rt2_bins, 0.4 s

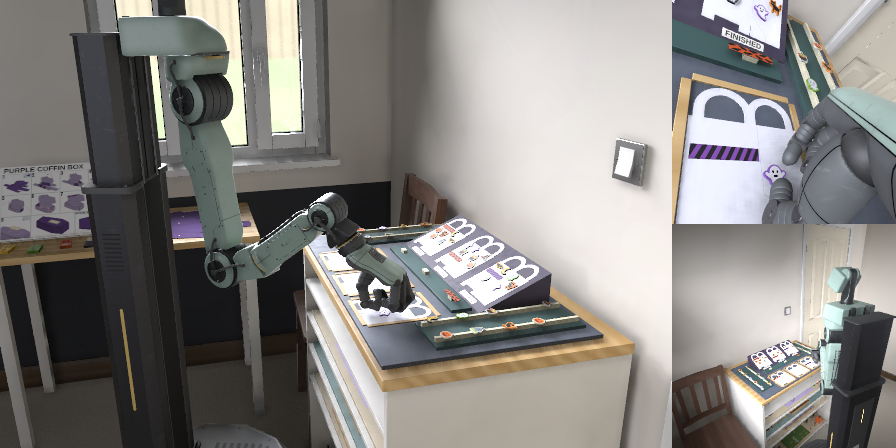R 507 -174 17, 0 0 -100, 97 -26 0, 8, tips 22 36 129, 24 74 131, 8 52 89, -13 49 79. Base. Camera 495 -1429 619, -7 95 -30, 100 7 -2

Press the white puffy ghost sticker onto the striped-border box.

0 126 130 128 128 128 128 253 128 129 128 128 124 128 128 128 128 128 128 128 128 128 128
